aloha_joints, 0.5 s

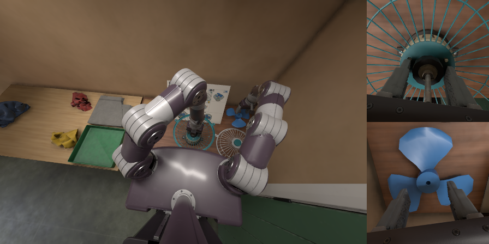R joints 20 68 12 60 0 40 -29, 539 -368 83, 0 0 -100, -16 99 0, 63. L joints -40 36 33 103 1 9 -150, 313 -24 107, 0 0 -100, -16 -99 0, 58. Torso joints 775. Base. Camera 6 6 870, 45 6 -89, 13 -99 0
[-0.698, 0.623, 0.569, 1.796, 0.015, 0.154, -2.620, 0.61, 0.357, 1.179, 0.210, 1.050, -0.001, 0.704, -0.513, 0.67, 0.775, 0.000, 0.000, 0.000]

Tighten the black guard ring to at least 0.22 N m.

[-0.701, 0.621, 0.573, 1.799, -0.013, 0.147, -1.795, 0.61, 0.357, 1.179, 0.210, 1.050, -0.001, 0.705, -0.512, 0.67, 0.774, 0.000, 0.000, 0.000]
